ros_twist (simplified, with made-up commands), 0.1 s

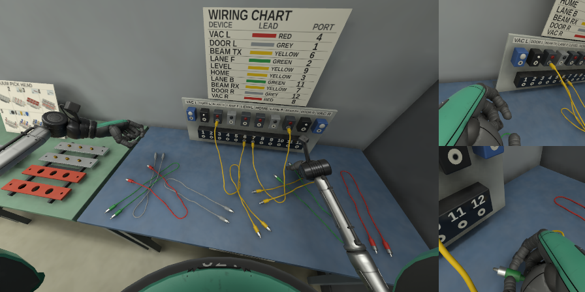R 474 -323 58, 46 31 -83, 28 -94 -19, 2, tips 18 33 107, 18 55 109, 7 45 63, -11 42 56, -22 42 51. L 482 290 217, -22 -73 -65, -97 24 5, 11, tips 17 -28 106, 17 -66 108, 6 -43 74, -10 -40 66, -22 -39 60. Base. Head 0 45. Camera 89 0 595, 70 0 -72, 0 -100 0

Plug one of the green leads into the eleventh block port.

right_twist: {linear: {x: 0.013, y: 0.002, z: 0.039}, angular: {x: 0.59, y: 0.19, z: -0.65}}
right_gripper: {position: 0.000}
right_thumb: {thumb_x: 0.000, thumb_y: 0.020, thumb_z: -0.010}
right_index: {index_x: -0.001, index_y: -0.010, index_z: -0.010}
right_middle: {middle_x: 0.000, middle_y: 0.000, middle_z: 0.000}
right_ring: {ring_x: 0.000, ring_y: 0.000, ring_z: 0.000}
right_little: {little_x: 0.000, little_y: 0.000, little_z: 0.000}
left_twist: {linear: {x: 0.000, y: 0.000, z: 0.000}, angular: {x: 0.00, y: 0.00, z: 0.00}}
left_gripper: {position: 0.011}
left_thumb: {thumb_x: 0.000, thumb_y: 0.000, thumb_z: 0.000}
left_index: {index_x: 0.000, index_y: 0.000, index_z: 0.000}
left_middle: {middle_x: 0.000, middle_y: 0.000, middle_z: 0.000}
left_ring: {ring_x: 0.000, ring_y: 0.000, ring_z: 0.000}
left_little: {little_x: 0.000, little_y: 0.000, little_z: 0.000}
cmd_vel: {linear: {x: 0.000, y: 0.000}, angular: {z: 0.00}}
head: {pan: 0.00, tilt: 0.00}
